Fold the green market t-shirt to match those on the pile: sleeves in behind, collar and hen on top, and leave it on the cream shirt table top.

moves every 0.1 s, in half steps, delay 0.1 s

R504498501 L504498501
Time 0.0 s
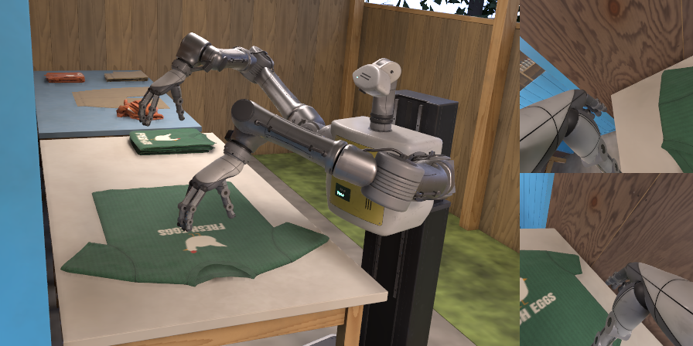C519 R434610698500600500419500441104t509490633i525612635m507613635r489613631e501579787 L476634571500600500581500559104t509510633i525388635m506387635r489387631e571597542

E490492
R506498503 E465474
L502498498 E432448
E401425
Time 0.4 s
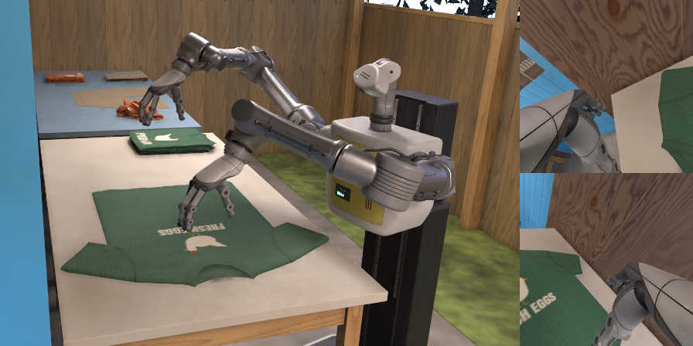C519 R434610698500600500419500441104t509490633i525612635m507613635r489613631e501579787 L476634571500600500581500559104t509510633i525388635m506387635r489387631e571597542

E383411
E382411
E401425
E434450
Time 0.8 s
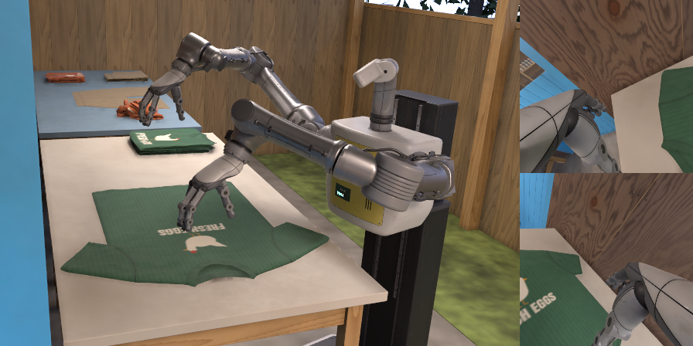C519 R434610698500600500419500441104t509490633i525612635m507613635r489613631e501579787 L476634571500600500581500559104t509510633i525388635m506387635r489387631e571597542

hold
hold
hold
hold
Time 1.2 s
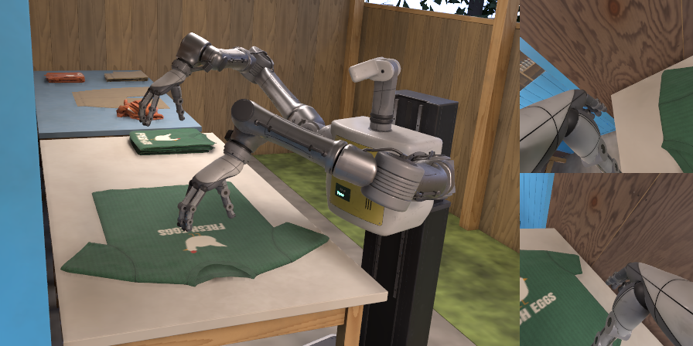C519 R434610698500600500419500441104t509490633i525612635m507613635r489613631e501579787 L476634571500600500581500559104t509510633i525388635m506387635r489387631e571597542

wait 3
R506492501 L503494501
R506482501e501480497 L503482501e498486501
R504468502e499466498 L504468500e497472499
R504458502e499454498 L504456500e497460499
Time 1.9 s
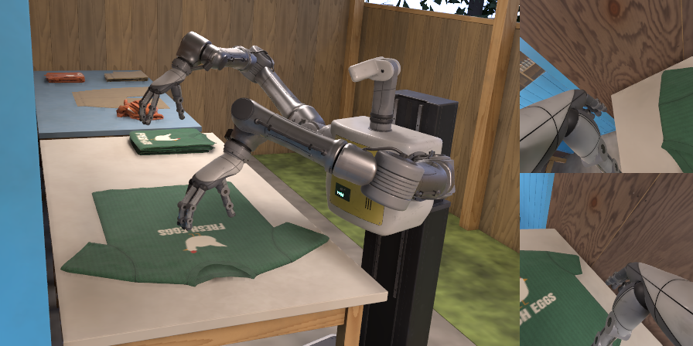C519 R434608698500600500419500441104t509490633i525612635m507613635r489613631e501578787 L476633571500600500581500559104t509510633i525388635m506387635r489387631e571596542

R506448501e502446496 L504450500e497456502
R504442500e505442492 L502442499e498452504
R503448501e504448495 L502448499e497456502
R504456502e501454497 L503456501e498460501
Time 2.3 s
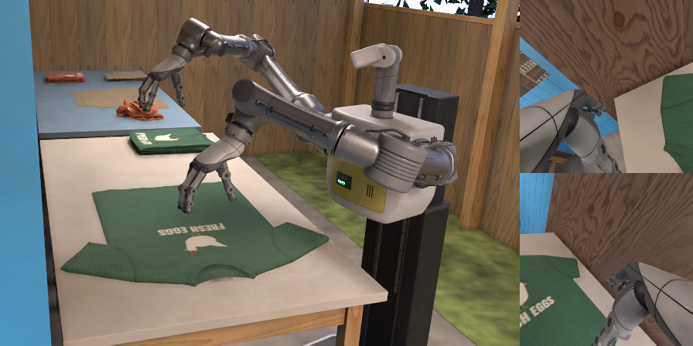C519 R434598698500600500419500441104t509490633i525612635m507613635r489613631e502567786 L476622571500600500581500559104t509510633i525388635m506387635r489387631e571586542

R506458501e502456499 L503458501e498462501
R506462501e501456497 L503460501e498464501
R506460501e501456497 L503460498e497464499
R506458501e499456498 L503460498e497462499
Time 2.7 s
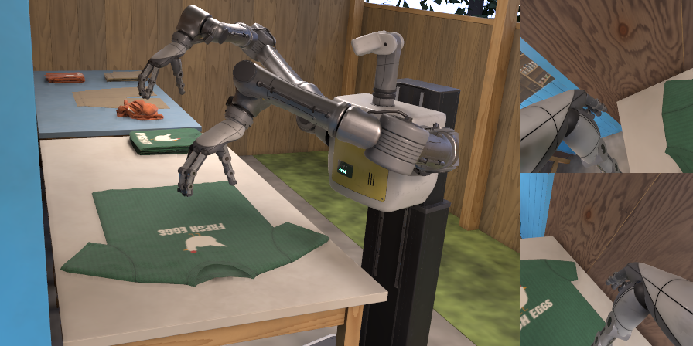C519 R434589698500600500419500441104t509490633i525612635m507613635r489613631e502559786 L476613571500600500581500559104t509510633i525388635m506387635r489387631e571577542

R506456501e499454498 L504456500e498460501
R506456501e501452497 L503456501e498458501
R504456502e501452497 L503456501e498458501
R504458502e501454497 L504458500e498460501
